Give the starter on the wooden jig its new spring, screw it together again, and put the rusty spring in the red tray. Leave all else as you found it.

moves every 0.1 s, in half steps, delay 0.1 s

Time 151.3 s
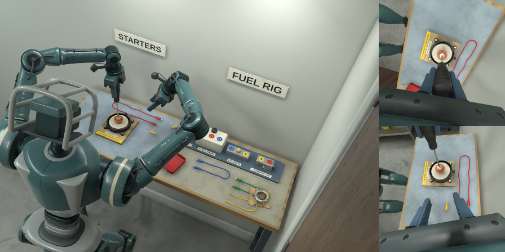C548 R481802551443582509515500599050e527748473 L443797559501600500545500589029e373735530

L500498500500608500500
L500500500501608498500e493518514
L500500500501608498500
L500498500503610499500
L500500500502610501500e499518509
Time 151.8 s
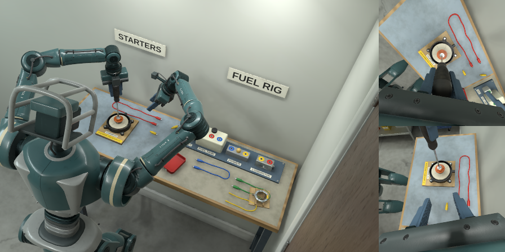C548 R481802551443582509515500599050e527748473 L443797559500600499599500513029e372741534

L500500500500610500500
L501500498500610500500
L500498500501608498500e499514509
L500500500503608499500
L500500500502610501500
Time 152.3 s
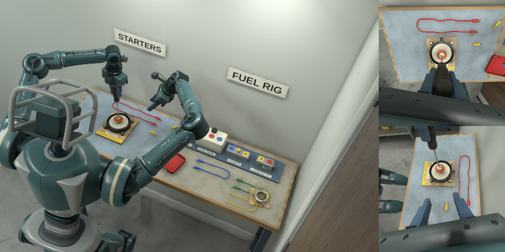C548 R481802551443582509515500599050e527748473 L443797559500600499566500425029e371745536

L500500500502610501500e500516507
L499498502500608500500
L500500500500608500500e498510503
L500500500501608498500
L500498500503608499500
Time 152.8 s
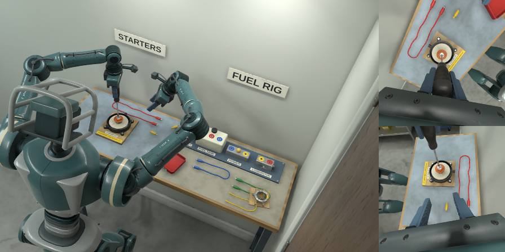C548 R481802551443582509515500599050e527748473 L443797559499600500474500403029e371749538

L500500500502610501500e499512504
L500500500502610501500
L500500500500608500500
L500500500500608500500e497512505
L502500501501610498500
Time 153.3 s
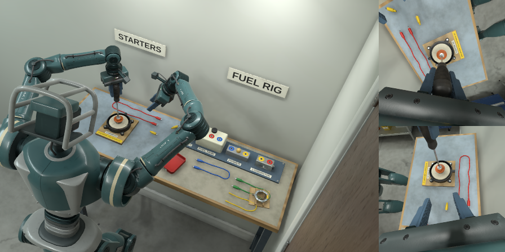C548 R481802551443582509515500599050e527748473 L443797559499600501405499468029e371753539

L501500498503602499500
L500508500502566501500e499508502
L500512500500526500500
L500510500
hold
